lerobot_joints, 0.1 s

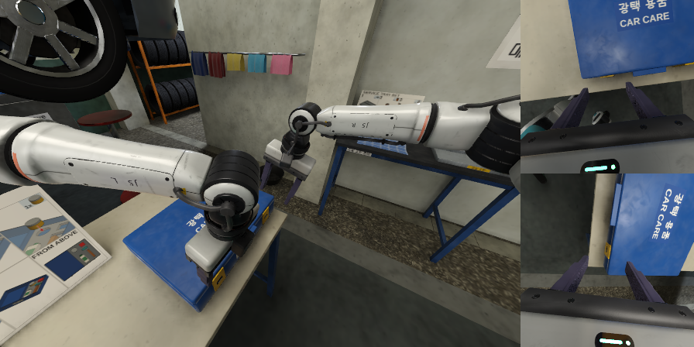R joints 105 30 -107 84 -76 68 -90, 562 -115 182, 16 18 -97, 61 76 24, 80. L joints 106 13 -99 114 -85 91 -30, 361 47 182, 15 19 -97, 78 -63 0, 80. Torso joints 380. Base. Camera 156 -12 565, 80 -11 -59, -13 -99 0
{"right_j1.pos": 105.0, "right_j2.pos": 30.3, "right_j3.pos": -107.4, "right_j4.pos": 84.1, "right_j5.pos": -76.4, "right_j6.pos": 68.1, "right_j7.pos": -90.3, "right_grip.pos": 63, "left_j1.pos": 106.2, "left_j2.pos": 13.4, "left_j3.pos": -99.4, "left_j4.pos": 114.2, "left_j5.pos": -84.9, "left_j6.pos": 90.8, "left_j7.pos": -30.0, "left_grip.pos": 63, "t1.pos": 380.4, "forward.pos": 0.0, "left.pos": 0.0, "turn_left.pos": 0.0}

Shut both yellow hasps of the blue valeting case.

{"done": true}
